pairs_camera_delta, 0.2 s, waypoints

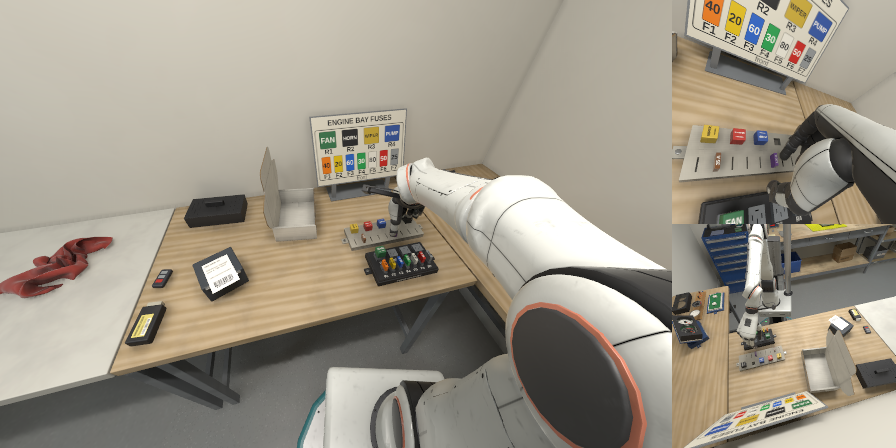R 198 5 759, -1 73 68, 31 -65 70, 22, tips 21 36 176, 21 97 178, 9 62 105, -14 57 93, -30 55 84. Base. Camera 641, 0 -72 -69

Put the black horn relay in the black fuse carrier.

position x=+21 y=-20 z=+21 rotation rx=+0.3 ry=+10.9 rz=+9.1 thumb thumb_x=+0 thumb_y=+0 thumb_z=+0 index index_x=+0 index_y=-1 index_z=+0 middle middle_x=+0 middle_y=+0 middle_z=+0 ring ring_x=+0 ring_y=+0 ring_z=+0 little little_x=+0 little_y=+0 little_z=+0
